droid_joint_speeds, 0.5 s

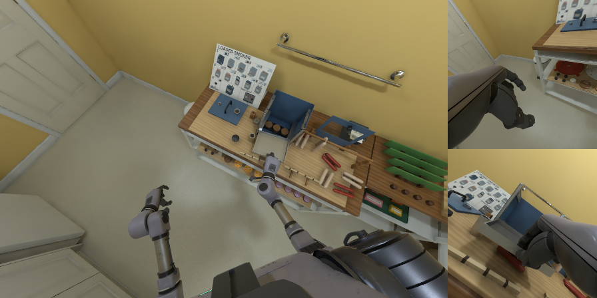R joints -20 5 74 -109 -40 132, 385 -356 93, 50 -39 -77, 60 -49 64, 0, tips 15 39 122, 21 53 125, 5 52 125, -12 43 56, -28 40 50. L joints -22 1 114 11 -54 10, 362 237 126, 2 -27 -96, -99 -13 1, 36, tips 15 -11 124, 24 -81 126, 5 -43 74, -11 -40 66, -27 -38 59. Torso joints 708. Base. Camera 213 -19 935, 34 -12 -93, -33 -94 0

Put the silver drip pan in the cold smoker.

[0.14, -0.08, -0.11, 0.11, -0.11, -0.13, 1.00, 0.000, 0.000, 0.000, 0.000, 0.000, 0.000, 0.000, 0.000, 0.000, 0.000, 0.000, 0.000, 0.000, 0.000, 0.000, 0.00, 0.00, 0.00, 0.00, 0.00, 0.00, 0.62, 0.000, 0.000, 0.000, 0.000, 0.000, 0.000, 0.000, 0.000, 0.000, 0.000, 0.000, 0.000, 0.000, 0.000, 0.000, 0.000, 0.000, 0.000, 0.000]
